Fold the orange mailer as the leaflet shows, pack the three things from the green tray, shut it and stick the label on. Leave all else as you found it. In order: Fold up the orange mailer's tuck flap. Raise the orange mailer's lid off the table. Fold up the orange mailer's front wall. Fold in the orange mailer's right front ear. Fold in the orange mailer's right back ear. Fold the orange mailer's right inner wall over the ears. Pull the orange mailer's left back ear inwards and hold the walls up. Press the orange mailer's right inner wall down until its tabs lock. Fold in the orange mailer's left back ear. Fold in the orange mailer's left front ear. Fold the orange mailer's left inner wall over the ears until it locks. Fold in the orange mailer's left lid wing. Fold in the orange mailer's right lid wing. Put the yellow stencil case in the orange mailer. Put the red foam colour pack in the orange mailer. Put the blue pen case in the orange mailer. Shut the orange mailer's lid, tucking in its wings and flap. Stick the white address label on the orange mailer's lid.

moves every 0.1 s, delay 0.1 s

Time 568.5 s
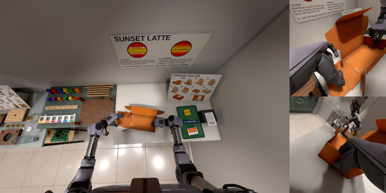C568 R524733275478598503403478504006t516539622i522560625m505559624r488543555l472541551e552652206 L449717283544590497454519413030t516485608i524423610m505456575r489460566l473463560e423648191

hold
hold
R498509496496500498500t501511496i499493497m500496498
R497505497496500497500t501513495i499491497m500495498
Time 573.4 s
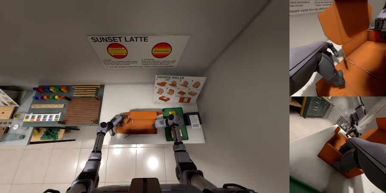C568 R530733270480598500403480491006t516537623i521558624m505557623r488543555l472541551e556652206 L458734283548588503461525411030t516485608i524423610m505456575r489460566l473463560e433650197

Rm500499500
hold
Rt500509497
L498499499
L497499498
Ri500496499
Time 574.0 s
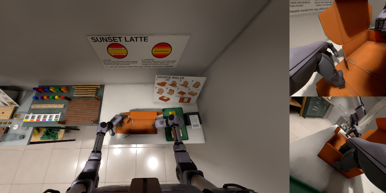C568 R530733270479598501403480491006t516537624i521558624m505557624r488543555l472541551e556652206 L458733283548588503461525411030t516485608i524423610m505456575r489460566l473463560e433650196

hold
hold
L507502488506500498500
L516504477512499496500
L523504477514498496500
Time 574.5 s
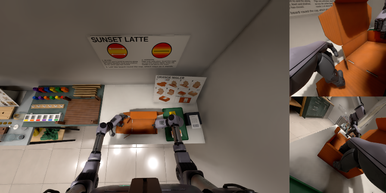C568 R530733270479598501403479491006t516537623i521558625m505557624r488543555l472541551e556652206 L459733281549587506461528412030t516485608i524423610m505456575r489460566l473463560e433650194

L528502487514498496500
L531503497514498495500
L531504504513498495500
L526503513513496497500
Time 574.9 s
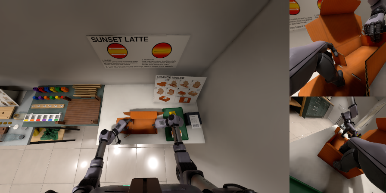C568 R530733270479598501403479491006t516537623i521558625m505557624r488543555l472541551e556652206 L473735277554579528467551420030t516485608i524423610m505456575r489460566l473463560e438650192

L521503516513495498500
L511502511508497499500i500499500
L502500502
L492494489495504502500
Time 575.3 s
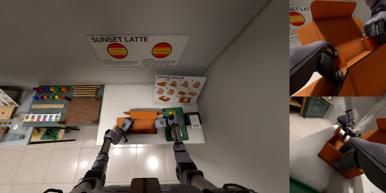C568 R530733270479598501403479491006t516537623i521558625m505557624r488543555l472541551e556652206 L480735282554573542472562427030t516485608i524423610m505456575r489460566l473463560e441651198

L483486480489508504500t499500500
L477476478488508508500
L477471478488507511500
L481473471487505510500
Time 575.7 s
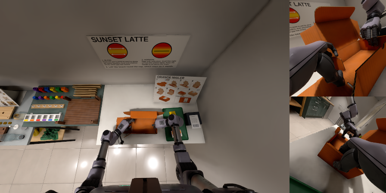C568 R530733270479598501403479491006t516537623i521558625m505558624r488543555l472541551e556652206 L473728274551582525460549422031t515485608i524422610m505456575r489460566l473463560e439648181

L486478462485502509500
L491485455484500507500
L496494457485499506500
L501513469488499504500
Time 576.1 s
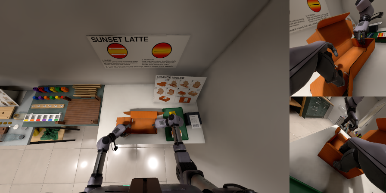C568 R530733270479598501403479491006t516537623i521558625m505557624r488543555l472541551e556652206 L468720257541591505453525415030t515485608i524422610m505456575r489460566l473463560e442641165

L504528484493501502500
L502525498500507501500
L498514508505514501500
L496504512507517501500
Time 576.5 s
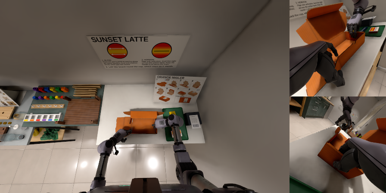C568 R530733270479598501403479491006t516537623i521558625m505558624r488543555l472541551e556652206 L469728251539592497450518415031t515485608i524422610m505456575r489460567l473463560e443643168

L497500514507516500500
L499499519505511499500
L502498527503506498500
L511497529503502497500
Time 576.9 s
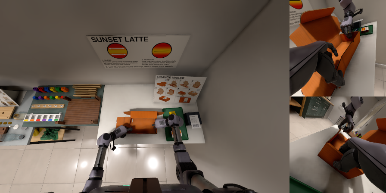C568 R530733270479598501403479491006t516537623i521558625m505557624r488543555l472541551e556652206 L468729258538592497433526430031t515485608i524422610m505456575r489460567l473463560e439647178

L521497527503499495500t501500500
L530498517503498494500
L534499506503498494500
L534499492503498494500
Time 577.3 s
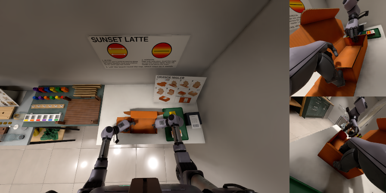C568 R530733270479598501403479491006t516537623i521558625m505557624r488543555l472541551e556652206 L478728270545589502435534432031t516485609i524422610m505456575r489460567l473463560e446650187

L530499483503498494500t500499500
L517500485502499496500
L503501496500500499500
L481503510498501503500
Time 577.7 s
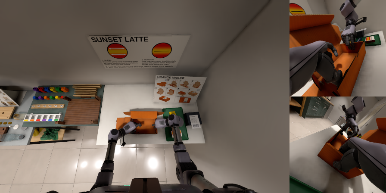C568 R530733270479598501403479491006t516537623i521558625m505557624r488543555l472541551e556652206 L489728266551586506439541433030t514484608i524422610m505456575r489460567l473463560e451649184

L463504519497502507500t502501500
L450502514500505510500
L449500501503509511500t500501500
L450500492505513511500
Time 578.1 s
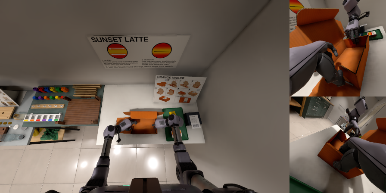C568 R530733270479598501403479491006t516537623i521558625m505558624r488543555l472541551e556652206 L476729271543590502433534435030t516484608i524422610m505456575r489460567l473463560e443650189

L457501490506515510500
L464504489506516509500
L469507490506517507500
L473509491505518506500
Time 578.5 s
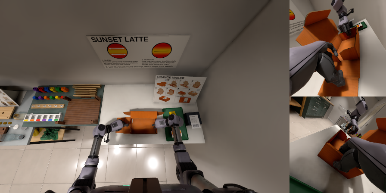C568 R530733270479598501403479491006t516537623i521558625m505558624r488543555l472541551e556652206 L455730267529596503414527457031t516485608i524422610m505456575r489460566l473463560e428648191

L474511491504517506500
L471517492504516505500
L469521493503513504500
L480514496501507503500
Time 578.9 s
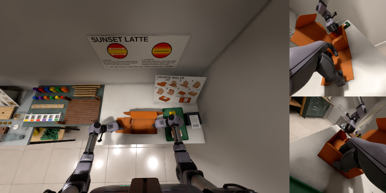C568 R530733270479598501403479491006t516537623i521558625m505557624r488543555l472541551e556652206 L442736264522597503404523481031t516485608i524422610m505456575r489460567l473463560e422648199

hold
hold
L500500499500500500500
hold
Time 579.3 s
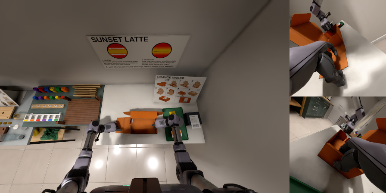C568 R530733270479598501403479491006t516537623i521558625m505558624r488543555l472541551e556652206 L439739263521598503403521485031t516485608i524422610m505456575r489460567l473463560e422648200

hold
L499500503500501500500
L499501506500502500500
L501508504
L502515500
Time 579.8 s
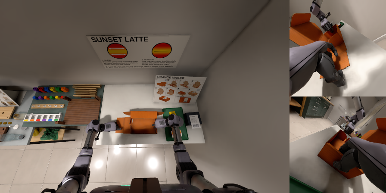C568 R530733270479598501403479491006t516537623i521558625m505558624r488543555l472541551e556652206 L439739265521598503403521487031t516485608i524422610m505456575r489460566l473463560e422648202

L504512499
L504504499
L506503498
L507503498t499500500
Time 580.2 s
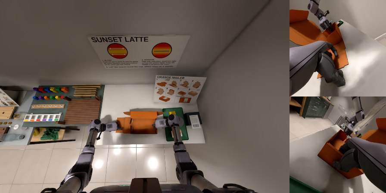C568 R530734270479598501403479491006t516537623i521558625m505557624r488543555l472541551e557652206 L440742265520598503403520487031t516485608i524422610m505456575r489460567l473463560e425649205

L507503498
L507503498
L508503498
L507503498
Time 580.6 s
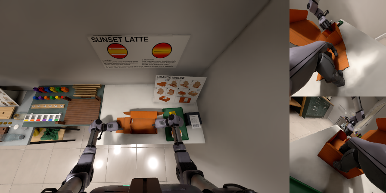C568 R530733270479598501403479491006t516537623i521558625m505557624r488543555l472541551e557652206 L442742265519598503403520487031t515485608i524422610m505456575r489460567l473463560e426649204

L506503497
Lt500499500
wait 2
L506502498t501498500
L506501498
L506500498
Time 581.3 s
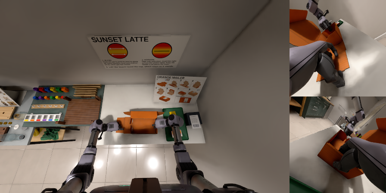C568 R530733270479598501403479491006t516537623i521558625m505557624r488543555l472541551e557652206 L443742265519598503403520487032t515486609i524422610m505456575r489460567l473463560e426649204

L505499498t501497500
L505498498
L505497498t501496499
R499510496 L505496499
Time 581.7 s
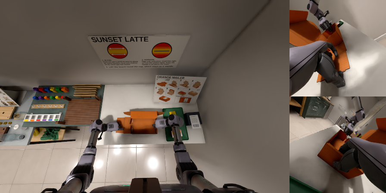C568 R530733270479598501403480491006t516537623i521558625m505557624r488543555l472541551e557652206 L443741265520598503403520487033t515487610i524422610m505456575r489460567l473463560e426649204

L505494499t501495498
L506490499
L507488499t501494497
L509486499
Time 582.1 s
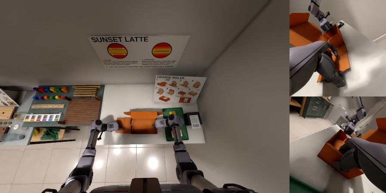C568 R530733270480598500403480491007t516536624i521557624m505557624r488543555l472541551e557652206 L444737265520598503403520487032t516486609i524422610m505456575r489460567l473463560e426649200

L511486499
L513486499t500495497
L515486499
L517488499
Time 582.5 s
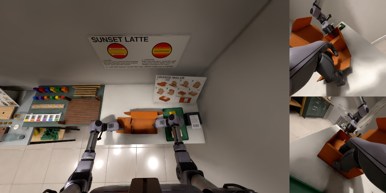C568 R530733271480598500403480491007t516535624i521557624m505557624r488543555l472541551e557652207 L446732265520598503403520487029t516484608i524422610m505456575r489460567l473463560e426649197

L517491499t499498499
L513496499
Lt499500500
hold
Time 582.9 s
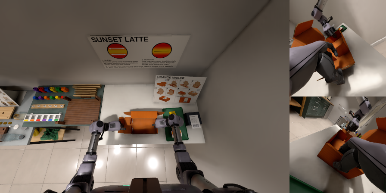C568 R530733271480598500403480491007t516536624i521557624m505557624r488543555l472541551e557652207 L450728265520598503403520487027t517481607i524422610m505456575r489460567l473463560e428649193

Lt498501501
Lt498502501
L498505498t498502501
L488509498500499496500
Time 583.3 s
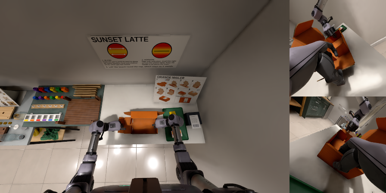C568 R530733271480598500403480491007t516536624i521557624m505557624r488543555l472541551e557652207 L450728265520598503403520487029t516484608i524422610m505456575r489460567l473463560e428649193

L479514499501499494500t498501501
L474519499501499493500
L476522498501500493500t501500500
L488522499501500493500t501500500
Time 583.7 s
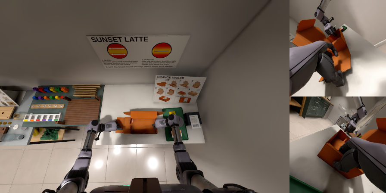C568 R530733271479598501403480491006t516536624i521557624m505557624r488543555l472541551e556652206 L442734265528596504405528486031t514485609i524422610m505456575r489460567l473463560e422648199

L501517499501500494500
L511508498501500495500
L515499499501500496500
L516492500500500495500
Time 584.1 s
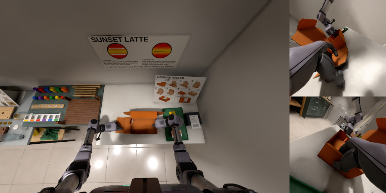C568 R530733271479598501403480491006t516536624i521557624m505557624r488543555l472541551e556652207 L445739265537593506408538487031t515485609i524422610m505456575r489460567l473463560e422648208

L513485501500500494500
L509476500501500493500
L508470499501500493500
L511467498501500494500
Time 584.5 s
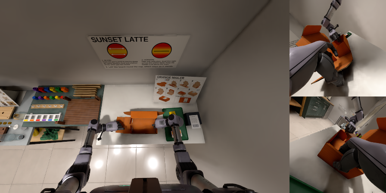C568 R530733271479598501403480491006t516536624i521557624m505557624r488543555l472541551e556652207 L450730266546589507412546487031t515485609i524422610m505456575r489460567l473463560e421648202

L516469499500500496500
L520471499500500498500t501500499
L525473499
L528476499500500499500t501499499
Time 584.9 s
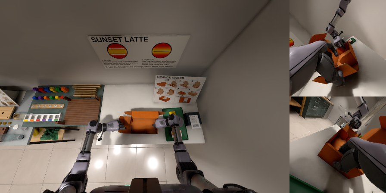C568 R530733271479598501403479491006t516536624i521557624m505557624r488543554l472541551e557652207 L460717266549587507414549488031t516485608i524422610m505456575r489460567l473463560e422647193

L531480499
L534485499
L536489499
L534494499
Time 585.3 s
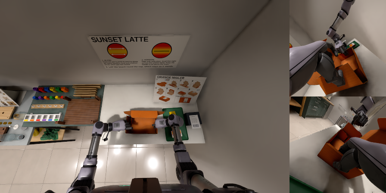C568 R530733271479598501403479491006t516536624i521557624m505557624r488543555l472541551e556652207 L472710266549587507414550488030t516484608i524422610m505456575r489460567l473463560e430648189

L517496500500501501500t499500500
L486497501499501504500
L460496502499502506500
L452496501499503506500
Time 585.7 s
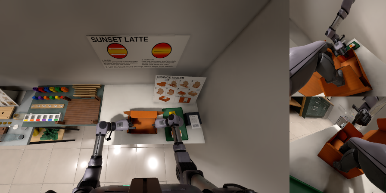C568 R530733271479598501403480491006t516536624i521558625m505557624r488543555l472541551e556652207 L471708267545589506412545489030t515484608i524422610m505456575r489460567l473463560e432649189

L453496501499503505500t500501500
L454496501500503505500
R498510495 L453496501500503505500
R496510495 L453496500500503504500
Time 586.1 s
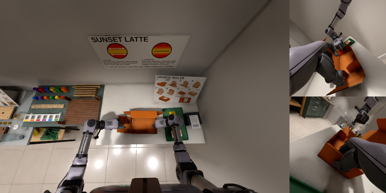C568 R530733271479598501403480491006t516536624i521558625m505557624r488543555l472541551e556652206 L451706267538592503408538493031t515485608i524422610m505456575r489460567l473463560e414644192

R495510495 L454499500499503504500
L453504501499504504500
L454512503500504503500
L459521504500503503500
